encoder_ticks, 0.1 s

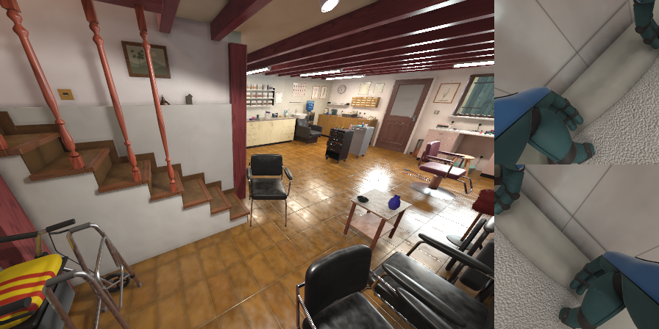R joints 83 12 -104 27 97 -44 36, 760 -44 873, -16 -1 -99, 99 3 -16, 33, tips 15 23 124, 21 71 125, 4 71 126. L joints 73 25 -76 34 76 -53 25, 760 153 873, -21 1 -98, -98 4 22, 33, tips 15 -23 124, 21 -71 125, 4 -71 125. Torso joints 653. Base. Camera -65 3058 1580, -43 -81 -39, -88 47 1
2991,2187,860,2360,3156,1543,2454,33,15,23,124,21,71,125,4,71,126,2881,2333,1185,2438,2917,1447,2334,33,15,-23,124,21,-71,125,4,-71,125,653,0,0,2048

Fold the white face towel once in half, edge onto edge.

2989,2184,861,2355,3157,1543,2451,33,15,22,125,21,71,126,4,72,126,2880,2329,1186,2430,2917,1450,2329,33,15,-23,124,21,-71,125,4,-71,125,653,0,0,2048
